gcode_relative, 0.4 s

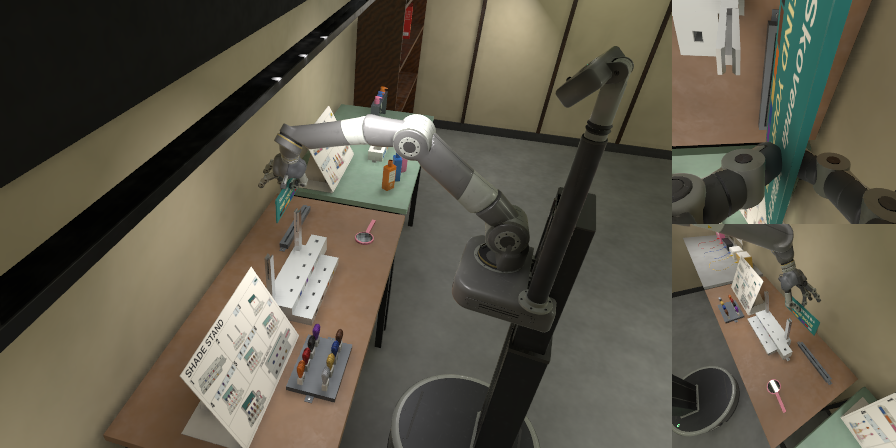R 817 -70 1188, 27 -41 -87, 95 23 18, 0, tips 0 -12 175, 30 94 176, 0 10 177, -30 96 176. Base. Camera 76 1270 2100, 31 -75 -58, -92 -40 3

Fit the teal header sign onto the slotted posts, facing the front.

G91 G1 X-38.4 Y84.4 Z19.7 A-0.3 B0.0 C-0.4 S0.0
